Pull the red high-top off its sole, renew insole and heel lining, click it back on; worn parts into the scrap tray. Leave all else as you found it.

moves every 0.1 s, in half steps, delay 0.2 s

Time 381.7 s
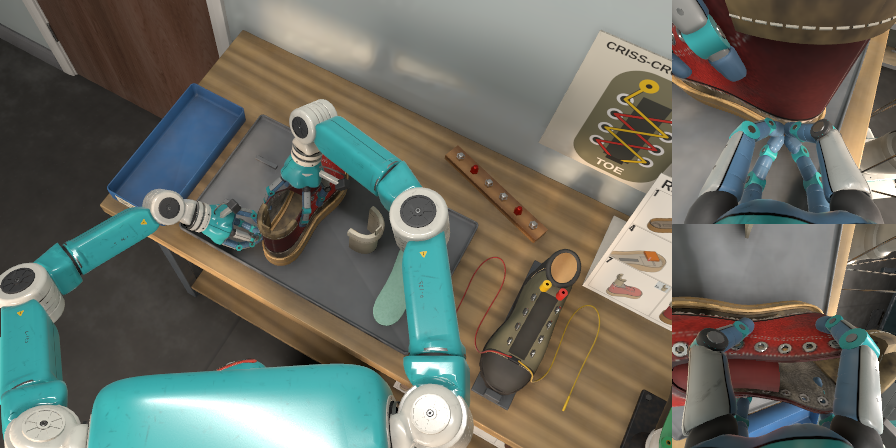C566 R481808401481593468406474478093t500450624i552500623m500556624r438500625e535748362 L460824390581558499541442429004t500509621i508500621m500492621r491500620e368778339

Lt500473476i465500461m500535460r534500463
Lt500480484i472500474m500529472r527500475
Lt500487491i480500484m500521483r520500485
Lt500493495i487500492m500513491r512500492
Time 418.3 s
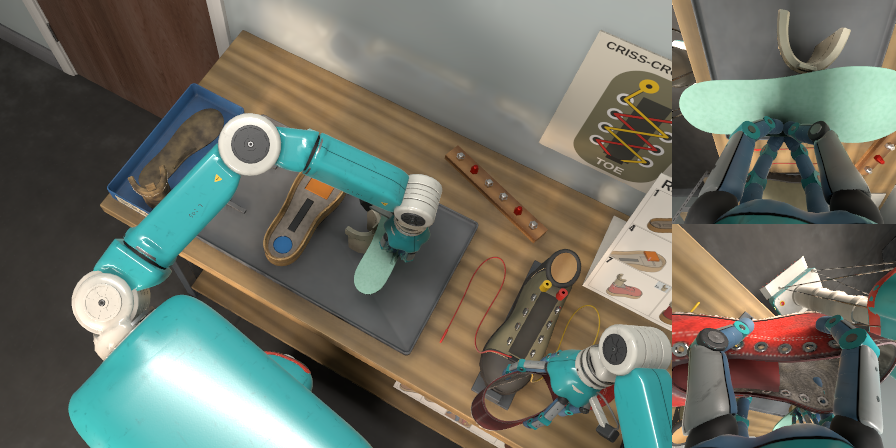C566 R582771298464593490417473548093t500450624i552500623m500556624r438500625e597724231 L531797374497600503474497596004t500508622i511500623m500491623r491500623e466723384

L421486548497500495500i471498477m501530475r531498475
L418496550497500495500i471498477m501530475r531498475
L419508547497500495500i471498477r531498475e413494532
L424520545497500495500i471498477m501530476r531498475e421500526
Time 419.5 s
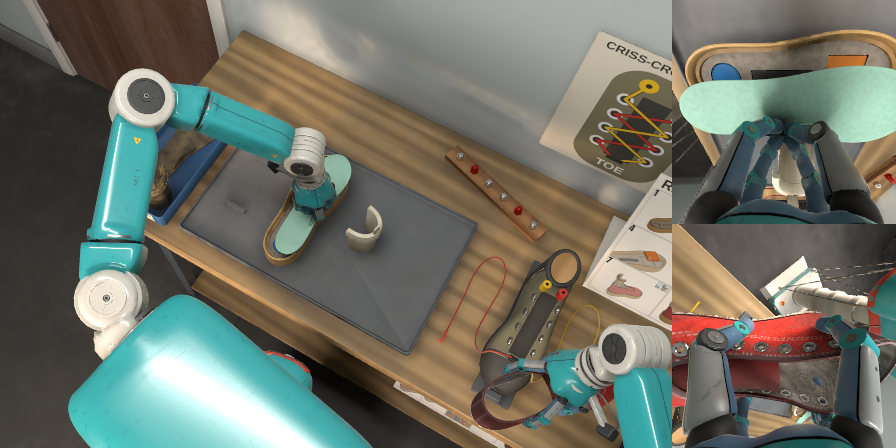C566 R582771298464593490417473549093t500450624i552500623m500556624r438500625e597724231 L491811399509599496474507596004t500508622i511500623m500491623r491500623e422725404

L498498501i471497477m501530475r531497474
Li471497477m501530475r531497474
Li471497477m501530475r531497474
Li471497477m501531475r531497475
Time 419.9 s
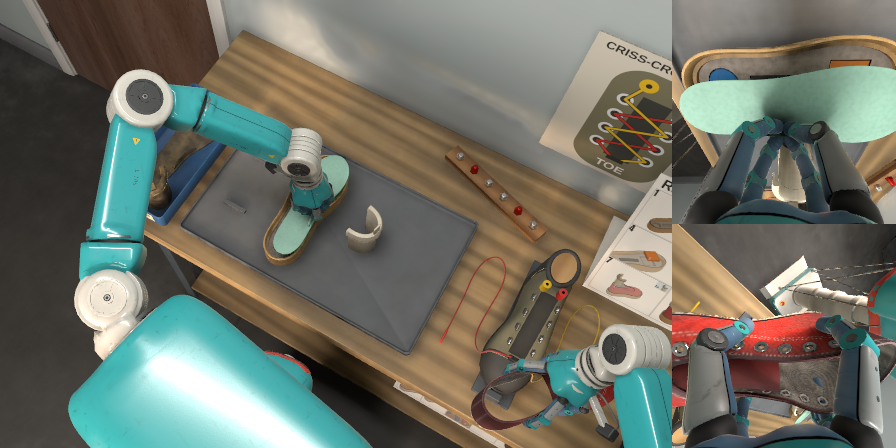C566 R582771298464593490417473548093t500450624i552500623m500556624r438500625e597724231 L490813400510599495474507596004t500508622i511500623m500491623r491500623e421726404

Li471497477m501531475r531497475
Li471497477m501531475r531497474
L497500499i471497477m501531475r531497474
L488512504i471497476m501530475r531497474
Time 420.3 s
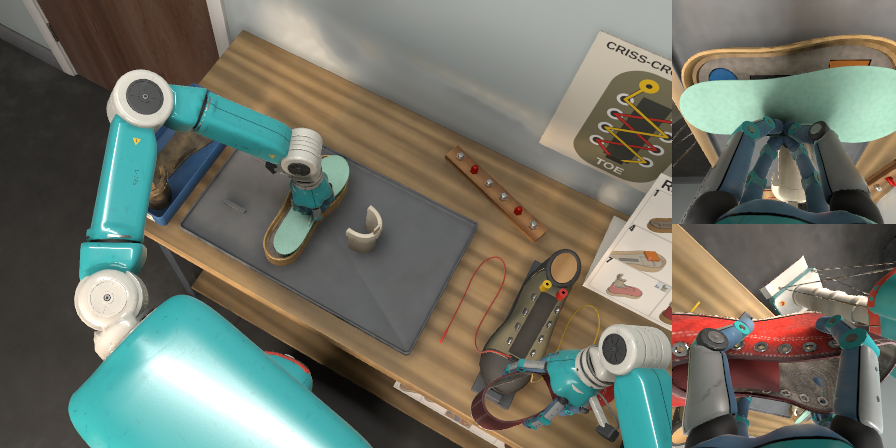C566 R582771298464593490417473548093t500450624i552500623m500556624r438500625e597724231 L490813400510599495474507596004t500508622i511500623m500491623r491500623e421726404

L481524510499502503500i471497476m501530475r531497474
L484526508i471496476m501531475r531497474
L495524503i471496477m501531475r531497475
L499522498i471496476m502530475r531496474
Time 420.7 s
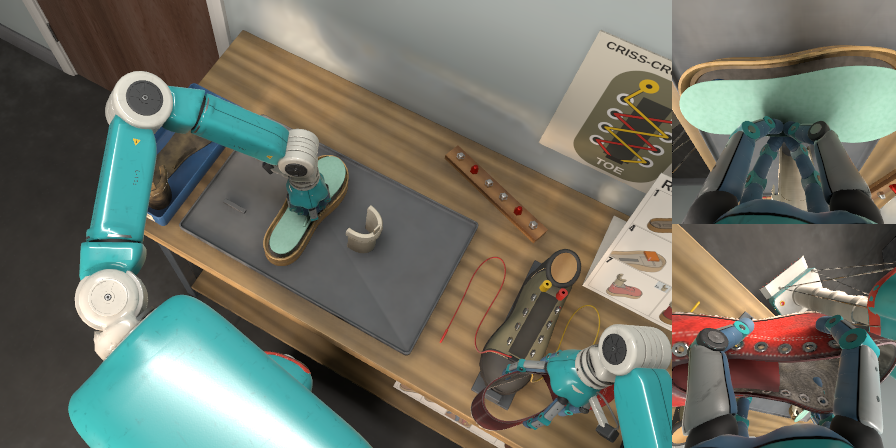C566 R582771298464593490417473548093t500450624i552500623m500556624r438500625e597724231 L488817402509599495474507596004t500508622i511500623m500491623r491500623e420728405

L497520499504500503500i471496477m502530476r531496475
L496514502506500508500i471496476m502530475r531496474
L496508502506500511500t501482488i471496477m502531475r531496475
Li471496477m502531475r531496475
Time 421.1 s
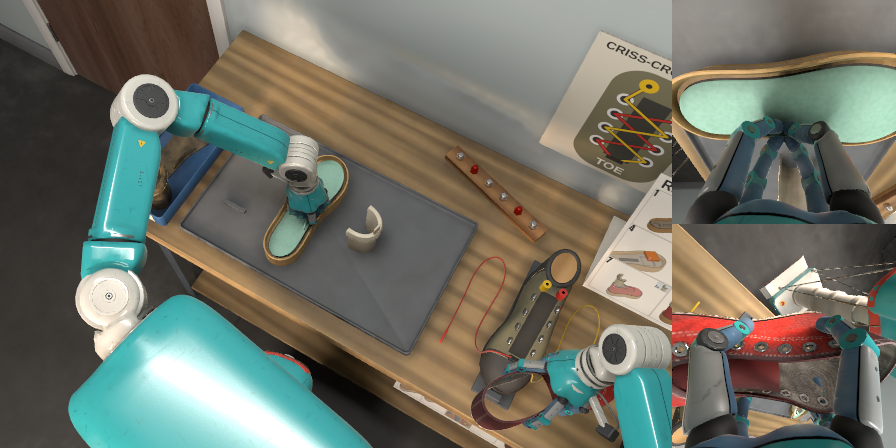C566 R582771298464593490417473548093t500450624i552500623m500556624r438500625e597724231 L487823402507600496474506597004t500508622i511500623m500491623r491500623e421731405

Lt501482488i471496477m502530476r531496475
Lt501482488i471496477m502530476r531496475
Lt501482488i471496476m502530475r531496474
L497498499t500486491i477498483m501524482r525498482
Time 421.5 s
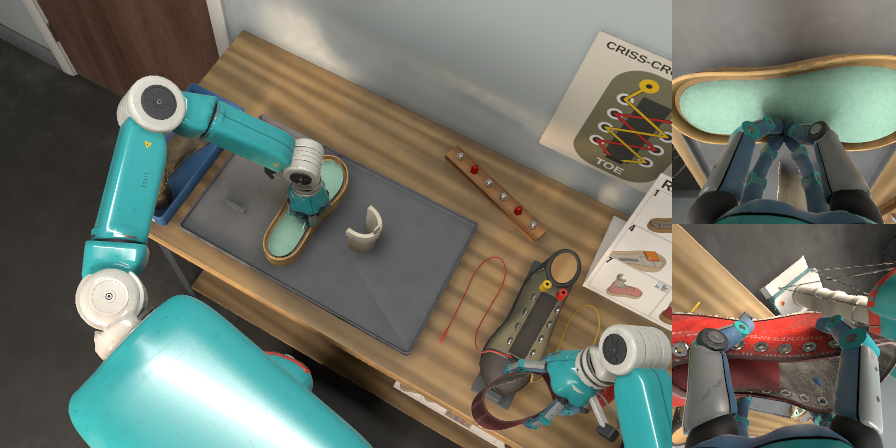C566 R582771298464593490417473548093t500450624i552500623m500556624r438500625e597724231 L487823402503600498474503597004t500508622i511500623m500491623r491500623e424731405

Lt500495497i491499495m501509495r509499495
Lt500501500i501500500m500499500r499500500
Lt500502500i502500500m500498500r498500500
Lt500503500i504500500m500497500r497500500
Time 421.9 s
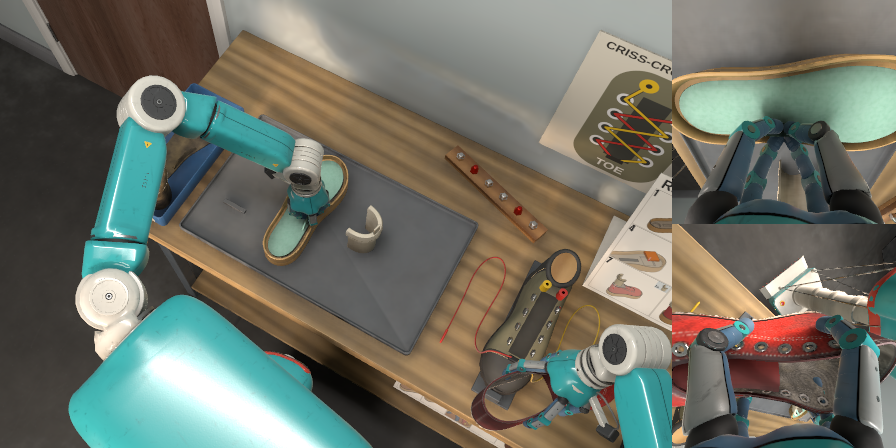C566 R582771298464593490417473548093t500450624i552500623m500556624r438500625e597724231 L487823402503600498474503597004t500509622i511500623m500491623r491500623e424731405

Lt500504500i505500500m500496500r496500500
Lt500507500i506500500m500492499r492500499
Li504500500m500492499r492500499
Lm500492500r493500500
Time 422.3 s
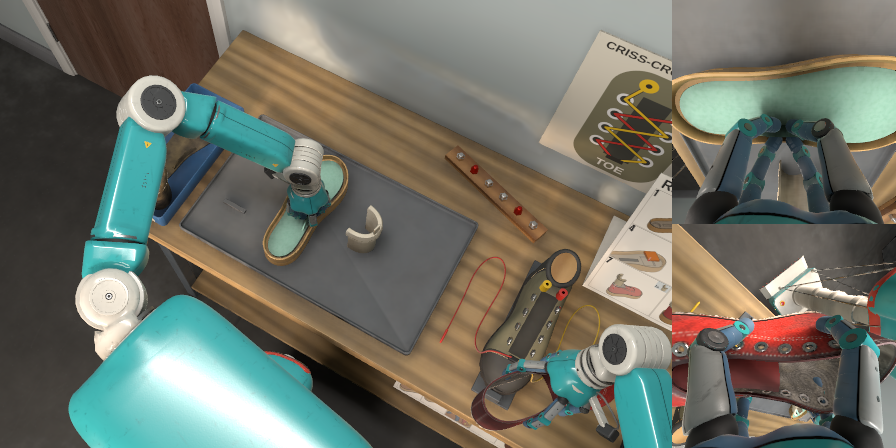C566 R582771298464593490417473548093t500450624i552500623m500556624r438500625e597724231 L487823402503600498474503597012t500513623i515500623m500487623r487500623e424731405

Lm500493500r494500500
Lm500495501r496500501
hold
Lm500497502
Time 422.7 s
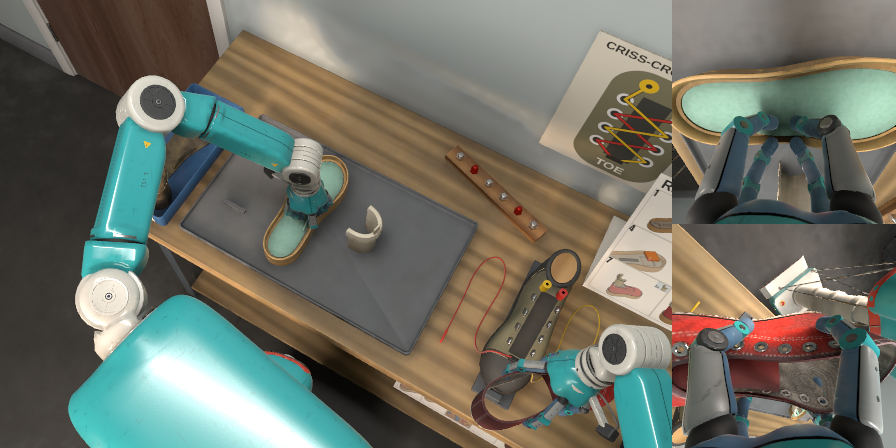C566 R582771298464593490417473548093t500450624i552500623m500556624r438500625e597724231 L487823402503600498474503597023t500518623i518500623m500481622r481500622e424731405

hold
Lm500498502r499500501
Lr499500502
Lm500499502r500500502
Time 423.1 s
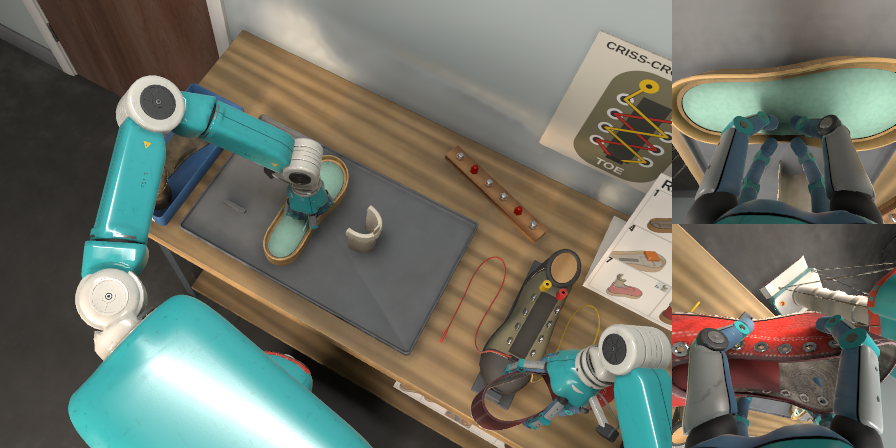C566 R582771298464593490417473548093t500450624i552500623m500556624r438500625e597724231 L487823402503600498474503597024t500518623i518500623m500480622r480500622e424731405

hold
Lm500500501r500500501
Lr501500500
L499496498t500505501i505500500m500495501r496500500
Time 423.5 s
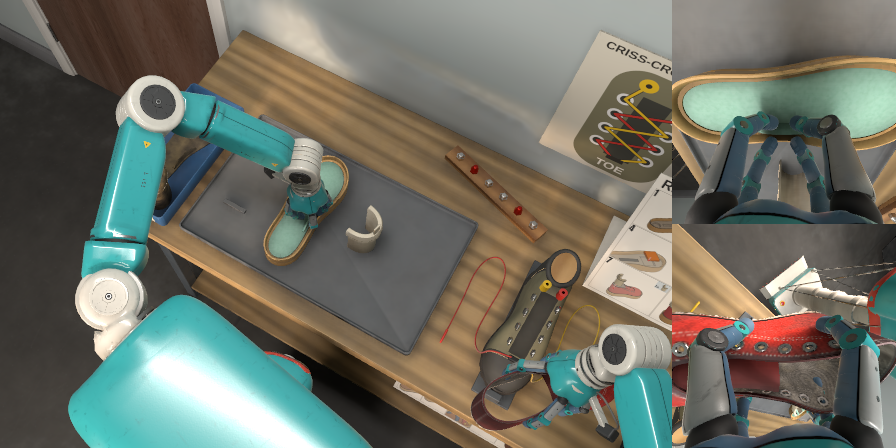C566 R582771298464593490417473548093t500450624i552500623m500556624r438500625e597724231 L487823402503600498474503597024t500518623i518500623m500480624r480500624e424731405

L501476497m500493500r494500499
L506452495501502502500i505500500r495500499
L516434492501518502500t500502500m500498499r498500499
L523428488501534502500m500501499
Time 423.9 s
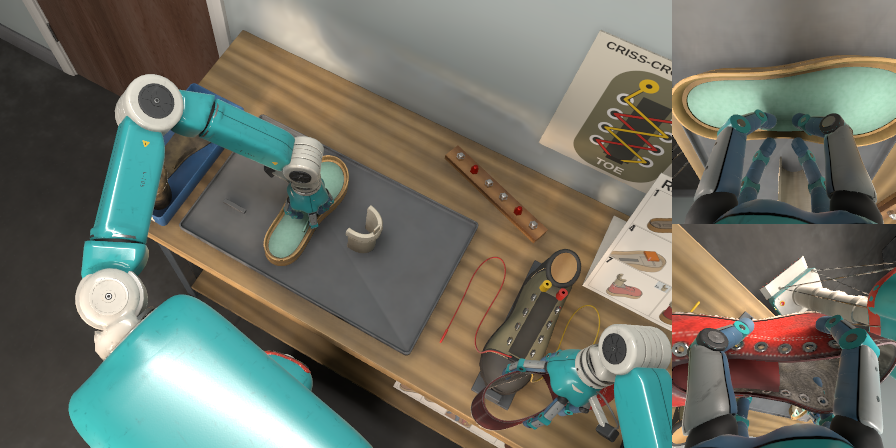C566 R582771298464593490417473548093t500450624i552500623m500556624r438500625e597724231 L487820402503600498475503597032t500522623i521500623m500477624r477500624e423730405

L530422484503546501500e517464489
L539422479503550501500e525464487
L550432474501552502500e538476487
L558446472501552502500e549486486
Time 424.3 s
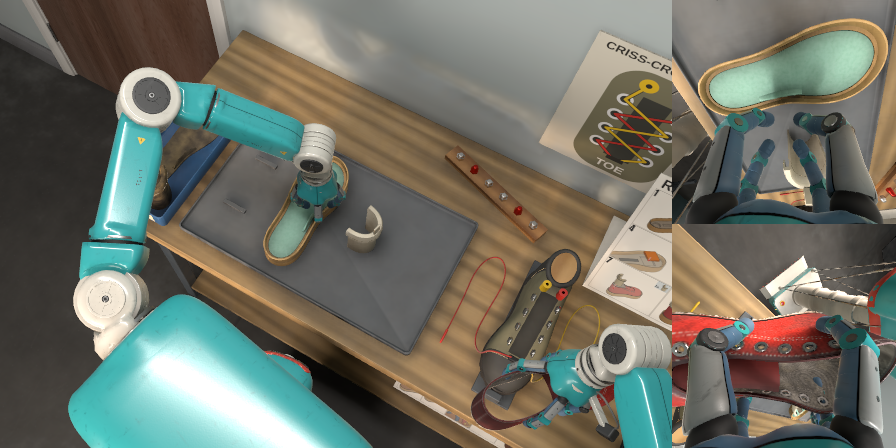C566 R582771298464593490417473549093t500450624i552500623m500556624r438500625e597724231 L493804399502600499501501600034t500523623i523500623m500476623r476500623e425723403

L567468469501552502500
L578482463500552500500
L581496460502550499500
L577504462503548501500
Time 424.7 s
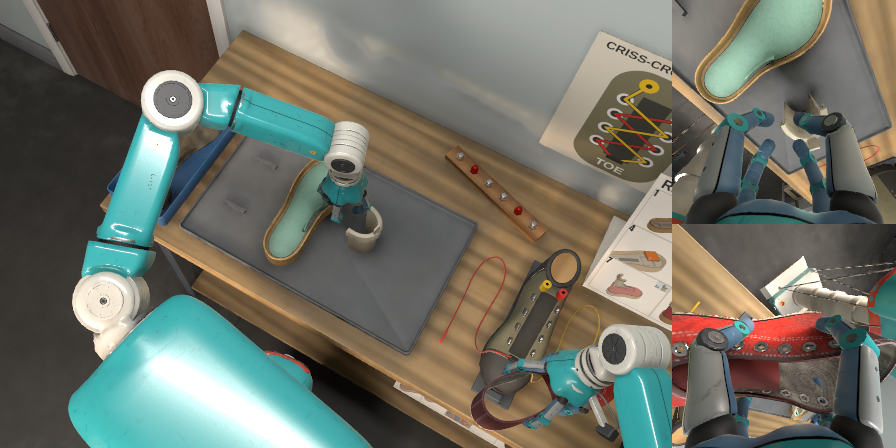C566 R582771298464593490417473548093t500450624i552500623m500556624r438500625e597724231 L507795393500600499540501592034t500523623i523500623m500476623r476500623e436720399

L555508471503536501500
L530508484500520500500
L511504494499508498500
L503502496501504497500
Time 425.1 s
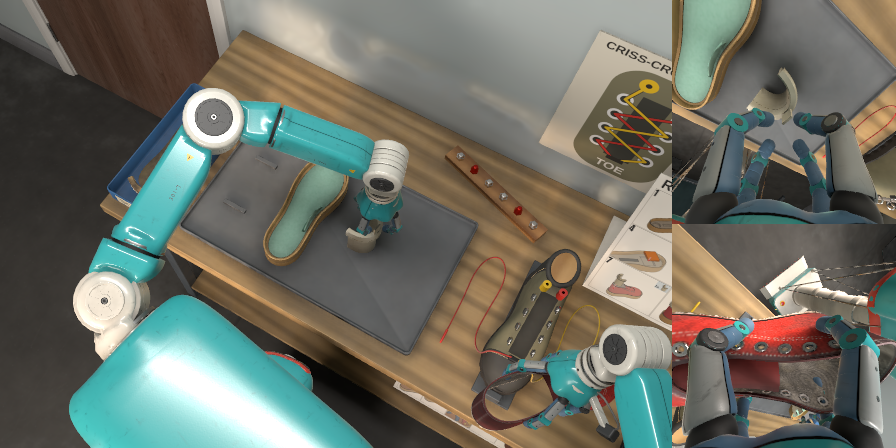C566 R582771298464593490417473548093t500450624i552500623m500556624r438500625e597724231 L521797386499600500566500575034t500523623i523500623m500476623r476500623e451724394

L501500497502502499500
hold
hold
L496514500500498500500
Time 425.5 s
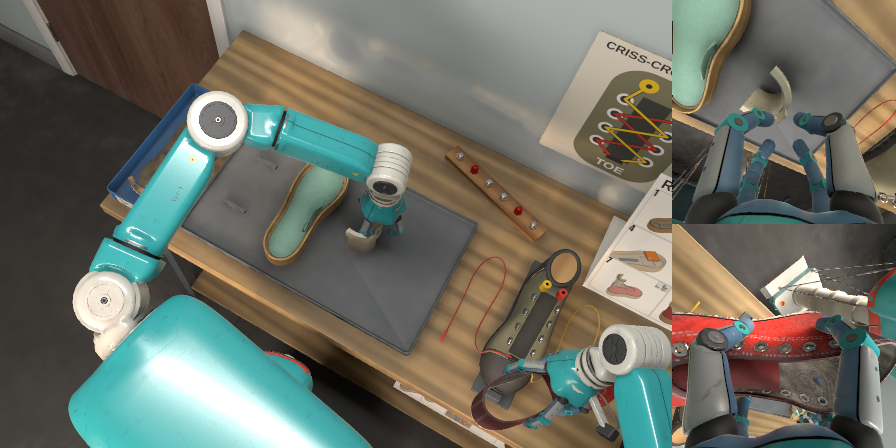C566 R582771298464593490417473548093t500450624i552500623m500556624r438500625e597724231 L522797386500600500568500573034t500523623i523500623m500476623r476500623e453725394

L496532500502496499500
L497534499502496499500
L497526499
L497518499
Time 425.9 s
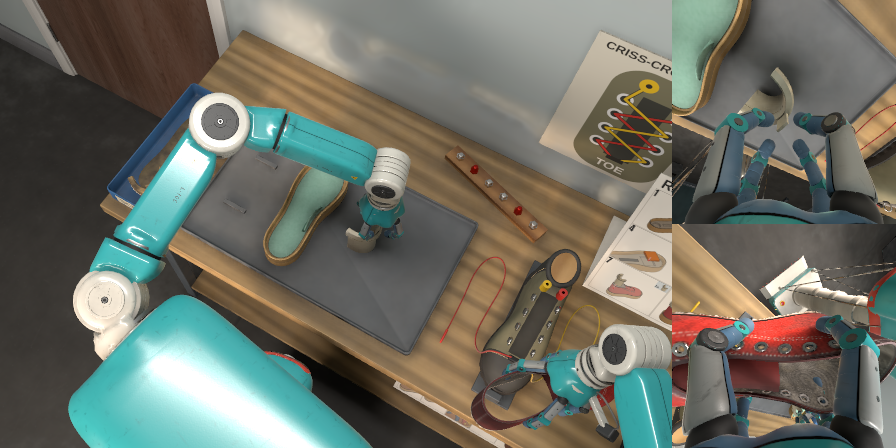C566 R582771298464593490417473548093t500450624i552500623m500556624r438500625e597724231 L522802386500600501567499574034t500523623i523500623m500476623r476500623e453727394

L497510499
hold
L499498498
hold
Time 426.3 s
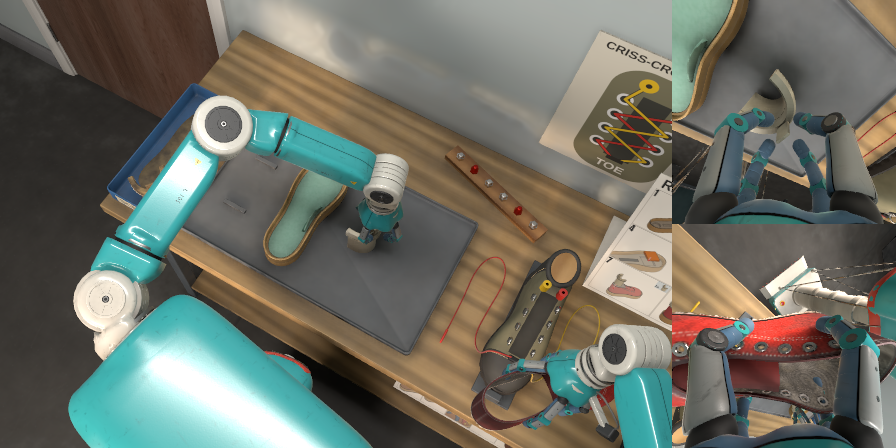C566 R582771298464593490417473548093t500450624i552500623m500556624r438500625e597724231 L522806386500600501566499575034t500523623i523500623m500476623r476500623e454729394

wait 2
L497496499500498500500t500495500i495500500m500505500r504500500
L497494499
L497494499499498498500t500495500m500505500r504500500
L499496498t500495500i495500500m500505500r504500500
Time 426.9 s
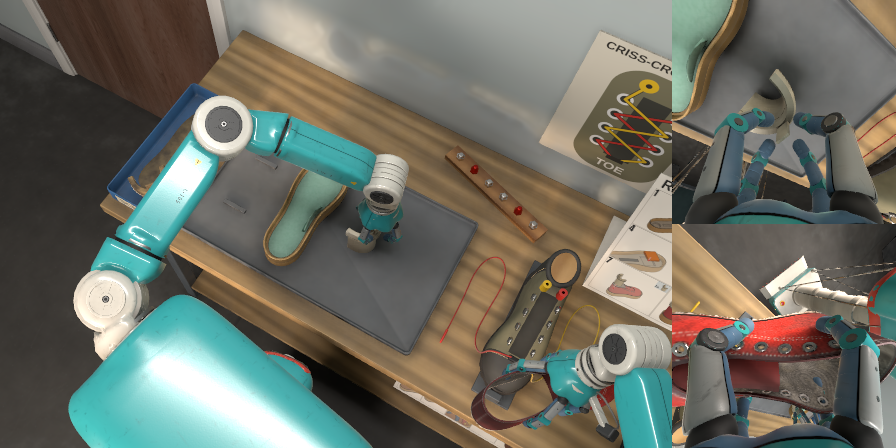C566 R582771298464593490417473548093t500450624i552500623m500556624r438500625e597724231 L522806386500600501566499575032t500522623i523500623m500477623r477500623e454729394

Lt500495500i495500500m500505500r504500500
Lt500495500i495500500m500505500r504500500
Lt500495500i495500500m500505500r505500500
Lt500498500i495500500m500503500r505500500
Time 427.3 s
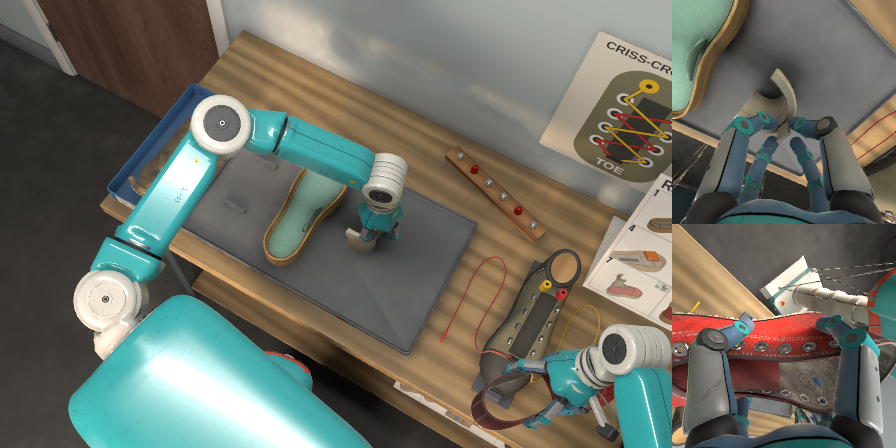C566 R582771298464593490417473548093t500450624i552500623m500556624r438500625e597724231 L522806386501600500565499576019t500515623i517500623m500483623r482500623e453729395

Lt500500499i495500500m500500499r505500500
Li495500500r505500500
Li494500500r505500500
Li494500500r505500500
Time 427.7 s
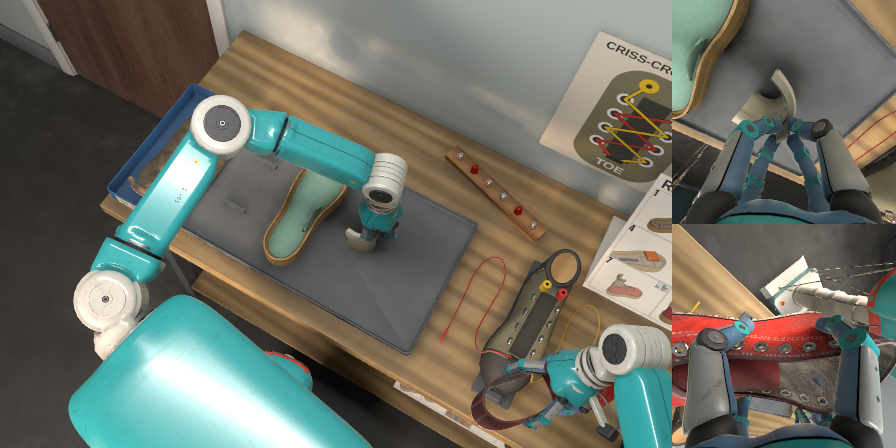C566 R582771298464593490417473548093t500450624i552500623m500556624r438500625e597724231 L522806386501600500565499576016t500514624i511500623m500485624r487500623e453729395

Li494500500r505500500
Li500500499r506500500
Lt500496499i493500496m500505498r506500497
Lt500488494i481500487m500517491r517500488
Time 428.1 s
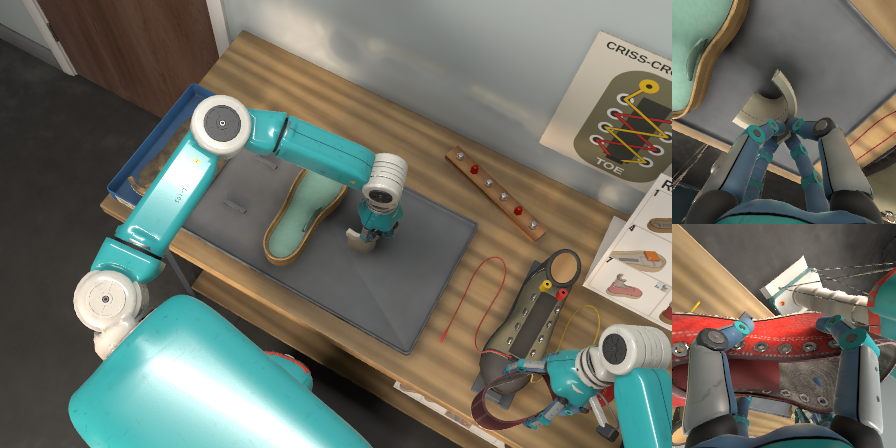C566 R582771298464593490417473548093t500450624i552500623m500556624r438500625e597724231 L522806386501600501565499576017t500514623i507500624m500484623r491500624e453729395

Lt500484491i474500482m500523487r522500483
Lm500521487
L499494498i476500483
L499478498m500520488
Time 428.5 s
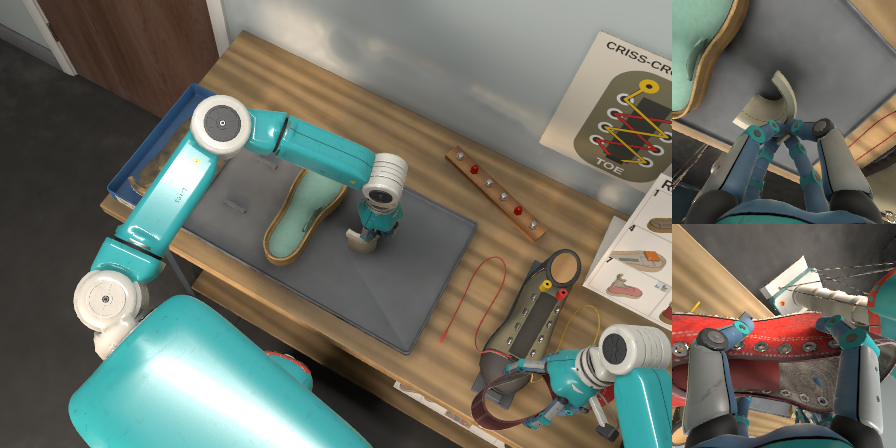C566 R582771298464593490417473548093t500450624i552500623m500556624r438500625e597724231 L522806386501600500565499576013t500512623i506500623m500486622r494500623e453729395

L500458496500502500500
L501446486500506500500
L506440472503514501500
L512436458504532500500
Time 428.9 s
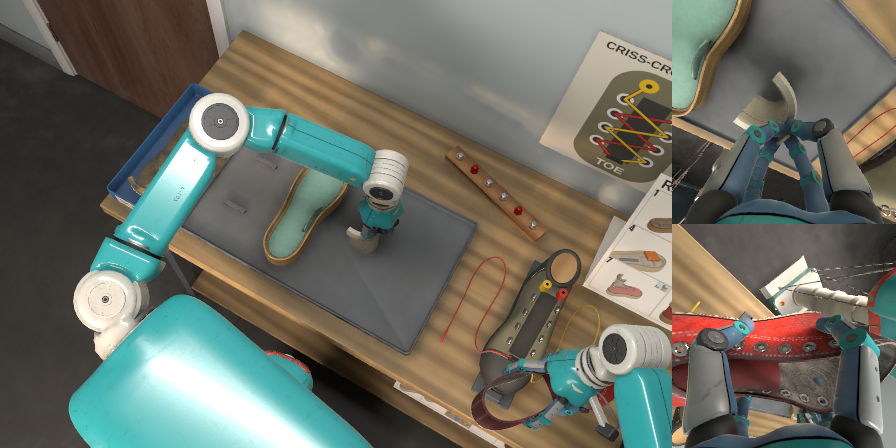C566 R582771298464593490417473548093t500450624i552500623m500556624r438500625e597724231 L522802386501600501566499575012t500512622i505500623m500486622r494500623e453727394

L515432447506548499500
L517426439507554496500
L517422434507556496500e515456472
L517422434508556498500e517456468
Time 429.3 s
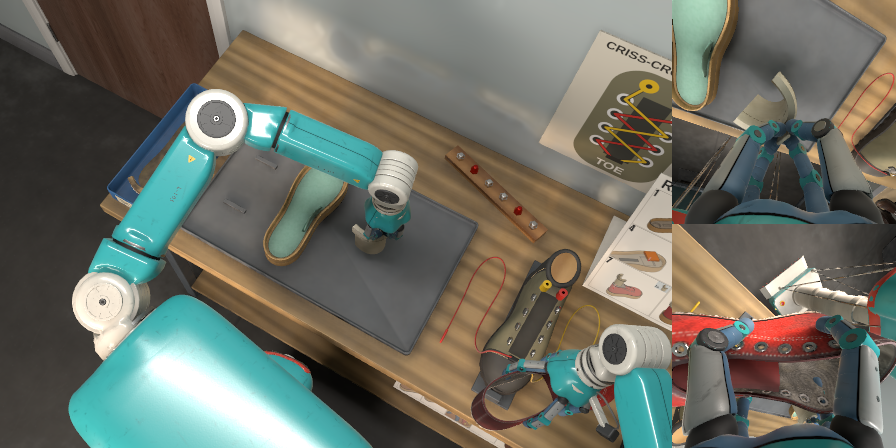C566 R582771298464593490417473548093t500450624i552500623m500556624r438500625e597724231 L524788378502600503581497559012t500512622i505500623m500486622r494500623e454720391

L517424434508556498500
L519430433505556497500
L519438433505552497500
L512462458504532498500
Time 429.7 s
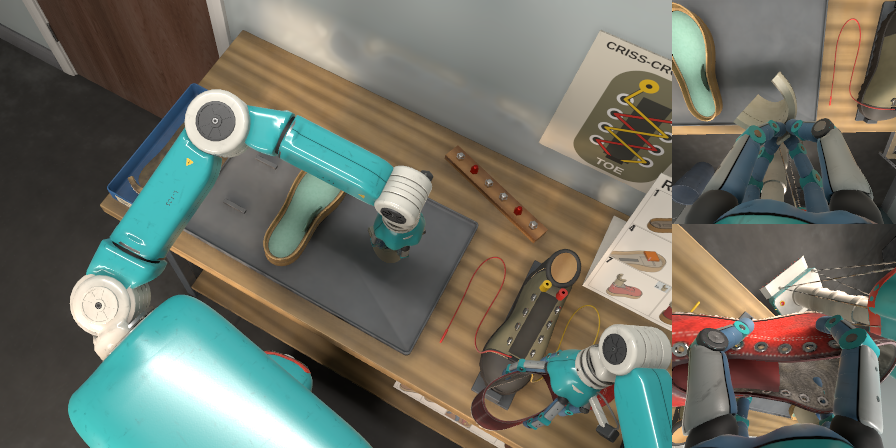C566 R582771298464593490417473548093t500450624i552500623m500556624r438500625e597724231 L529772364507600507598492520012t500512622i505500623m500486622r494500623e458711385

L503486485502512499500
hold
hold
hold
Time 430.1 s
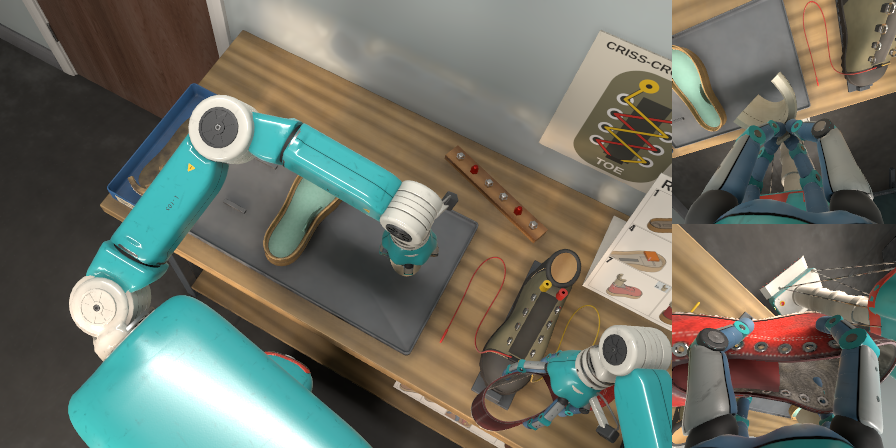C566 R582771298464593490417473548093t500450624i552500623m500556624r438500625e597724231 L532764354510599508599491494012t500512622i505500623m500486622r494500623e461707380

hold
B500500503
B499500510
Lm501520488r520500485 B499500522
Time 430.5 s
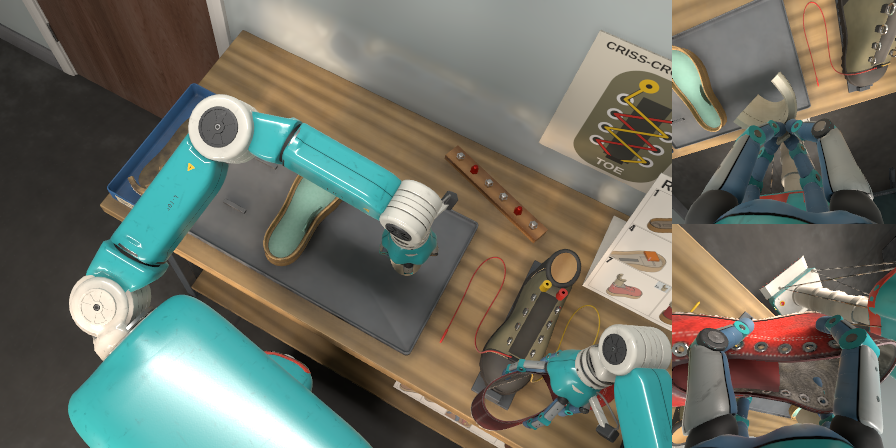C566 R582771298464593490417473548093t500450624i552500623m500556624r438500625e597724231 L532764355510599508599490494012t500512622i505500623m500486622r494500623e461707381

Lm501520488 B498501534
R498496501 Lm501520488 B497502544
L497498499i477500484m501520489 B497503552
L498498501m501520489 B497504560
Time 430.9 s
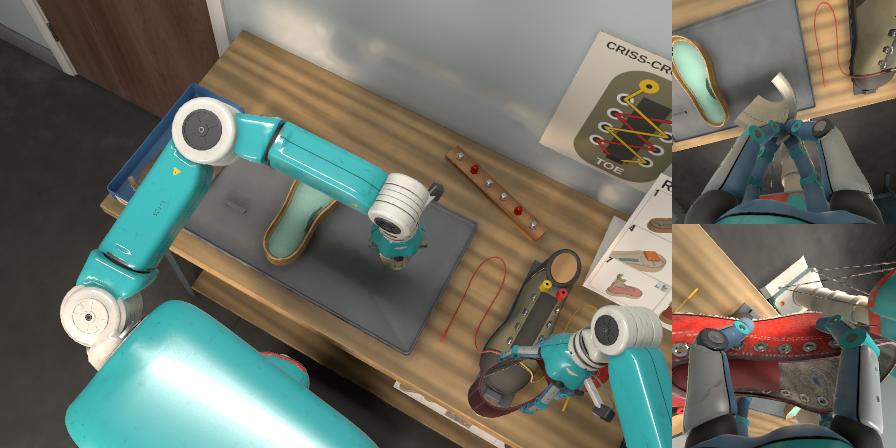C566 R580771305465593487413473542093t500450624i552500623m500556624r438500625e599724238 L526764359509599509600490502012t500512622i505500623m500486622r494500622e455707379

R498498501 L498498501m502520489 B497506568
R498496501500498500500 Lm502520488r520500486 B496508574
R498496501 Lm502520488 B496510577
Lm502520488 B496512582
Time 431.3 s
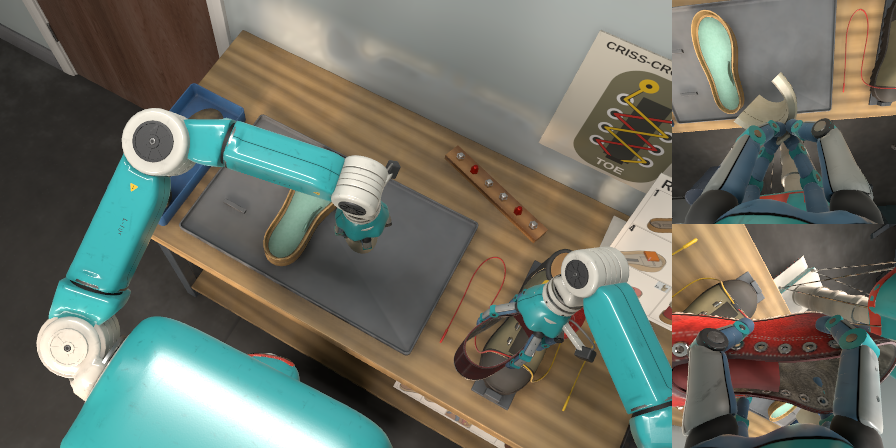C566 R575771322468593482408473528093t500450624i552500623m500556624r438500625e604724261 L513764366508599510598490517012t500512622i505500623m500486622r494500622e438708375

R498498501 L498496501m502520488 B496515581
Lm502520488 B496517580
Lm502520488 B497520579
Lm502520488 B498522575
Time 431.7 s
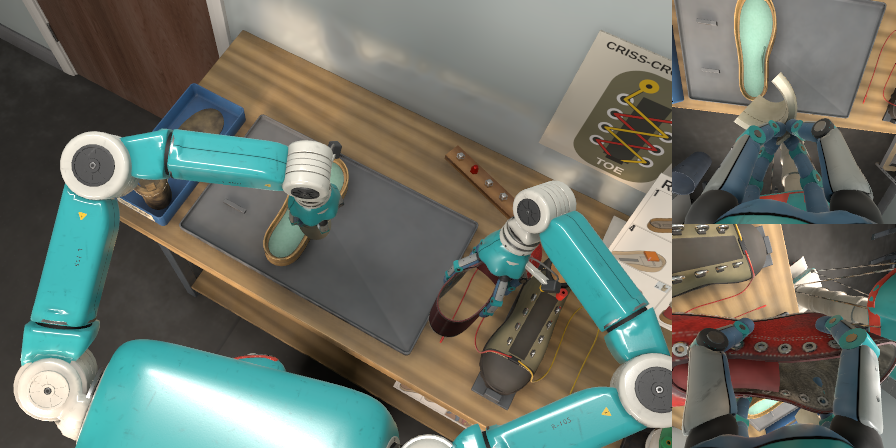C566 R563771344472593475404473507093t500450624i552500623m500556624r438500625e605724290 L493764373506599512592490538012t500512622i505500623m500486622r494500622e418707365

Lm502520488 B499525569
Lm502520488 B501527561
Lm502520488 B502529550
R499496498 Lm502520488 B502531531
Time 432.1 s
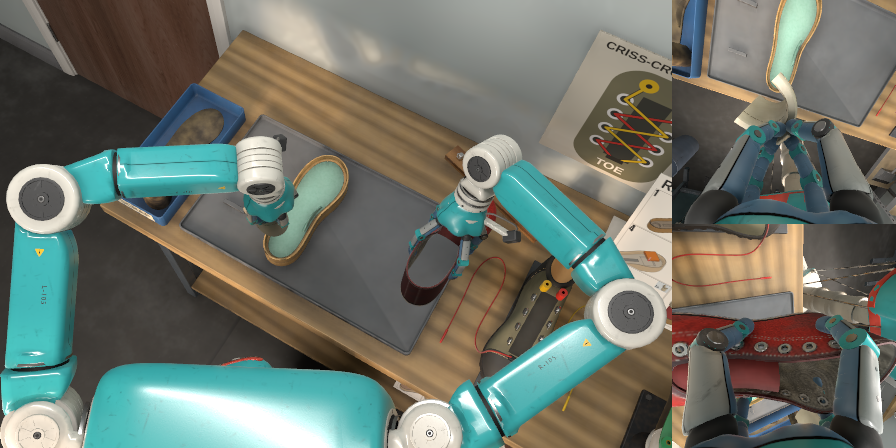C566 R546771362479593469405473485093t500450624i552500623m500556624r438500625e600724316 L471764375503599513581490558012t500512622i505500623m500486622r494500622e402707352

Lm502520488 B502532516
R505496493 L505496493m502520488 B502533509
Lm502520487
R501496497500502500500 Lm502520487
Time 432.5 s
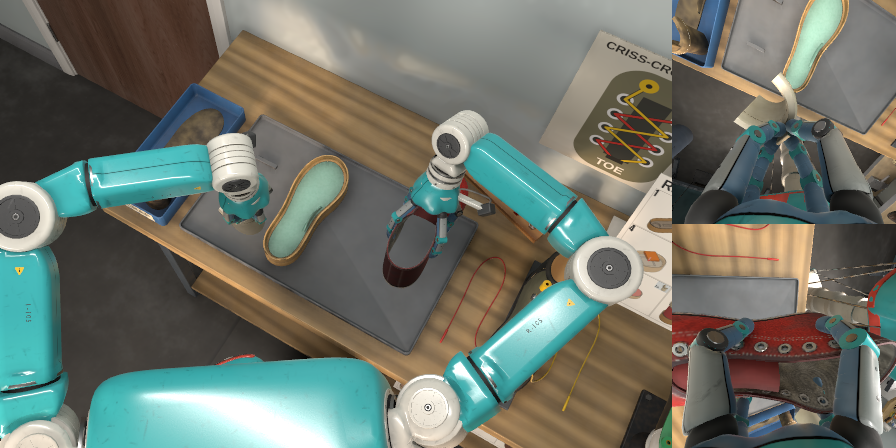C566 R539771370482593468407473476093t500450624i552500623m500556624r438500625e596724332 L463764376502599513576490565012t500512622i505500623m500486622r494500622e394708345

Lm502520488
Lm502520488
Lm502520488
R499498498 Lm502520488
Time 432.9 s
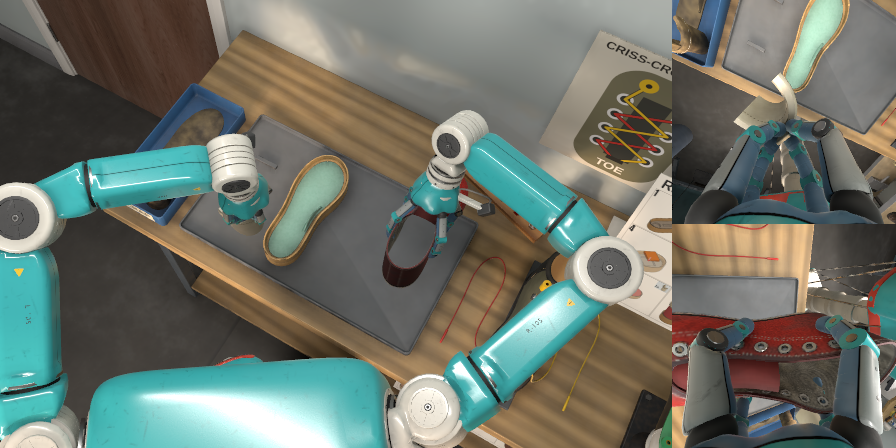C566 R539771370481593468406473477093t500450624i552500623m500556624r438500625e596724332 L463764376502599513576490565012t500512622i505500623m500486622r494500622e394707345

Lt501486491m502520488
Lt501486491m502520488
Lt501486491m503520488
R497498499 Lt501486491m503520488 B500500500
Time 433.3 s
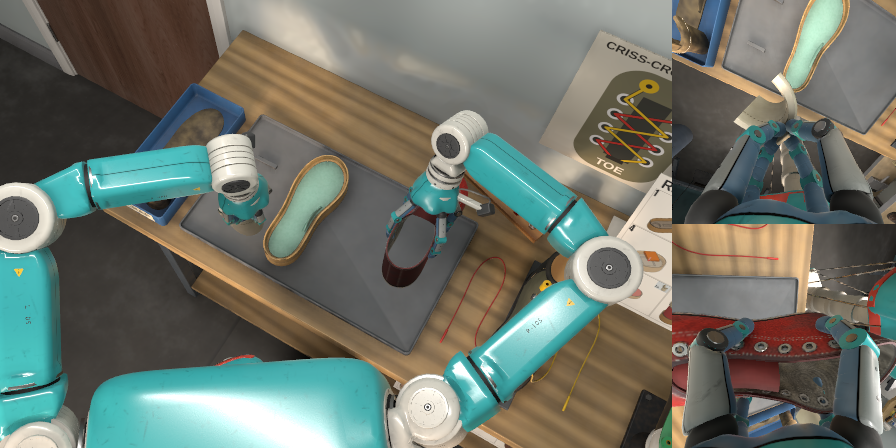C566 R539771370481593468406473477093t500450624i552500623m500556624r438500625e596724332 L463764376502599513576490565012t500512622i505500623m500486622r494500622e394707345

R476518510 L501496497503512501500m503520488
R448546525 L499496498503526501500m503520488
R435562535500502500500 L502498499504534503500t501486492m503520489
R434564537 L503498501505536502500t501486492m503520489
